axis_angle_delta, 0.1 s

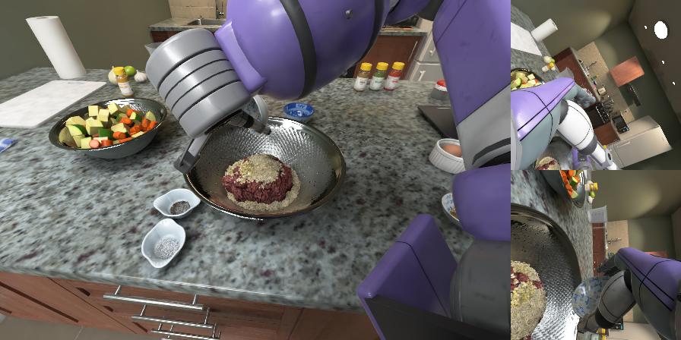R 461 -279 164, 5 -75 -65, 99 -6 15, 83, tips 16 2 125, 21 106 124, 3 94 126, -14 121 117. L 427 40 418, -12 -99 9, -99 13 9, 96, tips 15 12 123, 21 -106 124, 4 -106 125, -13 -107 122. Camera 166 -53 360, 58 -47 -67, -63 -78 0

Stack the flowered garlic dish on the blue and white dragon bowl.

right position: 0.1 -0.8 0.3; rotation: 0.88 -0.43 -0.19 8.8; gripper: 6.9; thumb: -0.1 1.0 0.1; index: 0.0 0.0 0.0; middle: 0.1 -1.1 0.0; ring: 0.0 0.0 0.0
left position: 0.0 0.0 0.0
